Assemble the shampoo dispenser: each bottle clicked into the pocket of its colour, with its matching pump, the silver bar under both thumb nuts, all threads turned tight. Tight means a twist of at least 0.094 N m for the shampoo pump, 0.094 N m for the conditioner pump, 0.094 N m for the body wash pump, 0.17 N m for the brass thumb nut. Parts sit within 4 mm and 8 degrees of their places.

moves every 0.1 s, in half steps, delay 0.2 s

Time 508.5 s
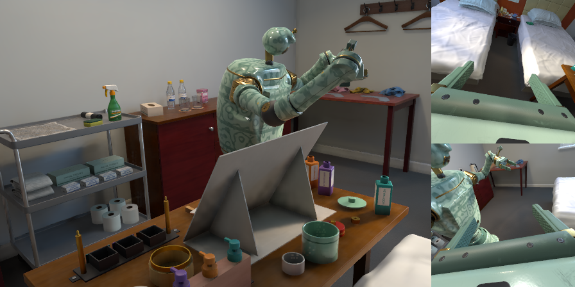C514 R612532586529524593596497471110e549559572 L683549724561541432425501434110e628566817

hold
hold
hold
hold
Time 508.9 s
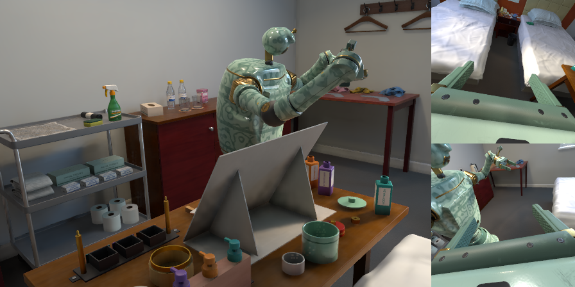C514 R612532585529524593596497471110e548559572 L682548723561541432425501434110e628566817

hold
R502498502499500496500
R506498503497502491500
R508498503498502489500e496500499
R511496506496502487500e492498499
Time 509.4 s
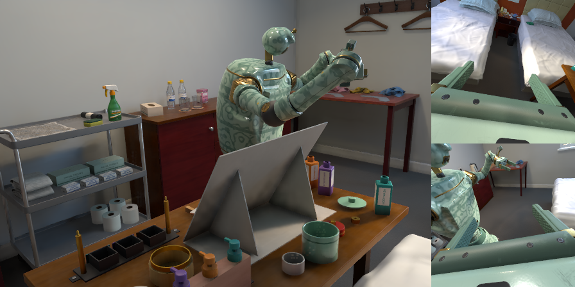C514 R612532586529524592596495471110e549559572 L682548723561541432425501434110e628566817

R513492506497504481500e492500497
R519488507496504477500e492500499
R521486509496506475500e492500497
R524480512499508471500e490504498
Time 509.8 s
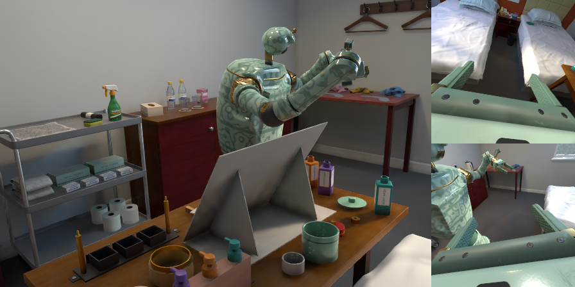C514 R614531587533523591594485469110e547559572 L682548723561541432425501434110e628566817

R526476512501508470500e490504498
R528468513503510468500e490502498
R531462511505512466500e488504498
R531454511510514465500e486504498
